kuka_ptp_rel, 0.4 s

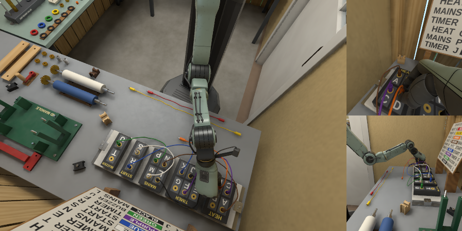R joints -27 31 83 13 -73 26, 667 405 89, -15 45 -88, 98 21 -6, 0, tips 18 43 149, 22 68 151, 8 54 76, -14 52 68. Torso joints 606. Base. Camera 789 249 852, -36 -19 -91, -50 86 2

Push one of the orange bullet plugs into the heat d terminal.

PTP_REL {A1 0.01, A2 -0.14, A3 -0.80, A4 0.06, A5 0.87, A6 -0.21}
GRIP(0.6)
